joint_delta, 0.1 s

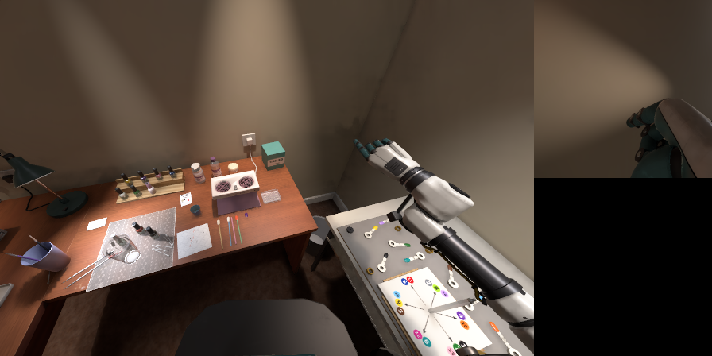R joints -10 61 117 -3 -1 3, 521 -342 1173, 95 -17 -27, 28 86 43, 72, tips 15 -12 123, 16 105 124, 6 44 75, -10 40 67, -21 39 59. Torso joints 411. Base. Camera 75 -7 1516, 70 -1 -71, -2 -100 0

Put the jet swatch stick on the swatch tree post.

R502493527609341565499t500500500i500500500m500500500r500500500l499500501 B500500500
